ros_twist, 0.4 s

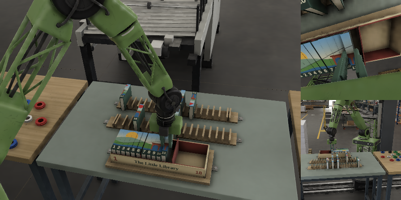R 730 -132 81, 0 0 -100, 59 -81 0, 18. Base. Camera 199 -758 933, 48 64 -61, 77 -63 -6

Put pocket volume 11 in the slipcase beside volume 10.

twist: {linear: {x: -0.001, y: -0.001, z: -0.003}, angular: {x: 0.00, y: 0.00, z: 0.00}}
gripper: {position: 0.009}
cmd_vel: {linear: {x: 0.000, y: 0.000}, angular: {z: 0.000}}
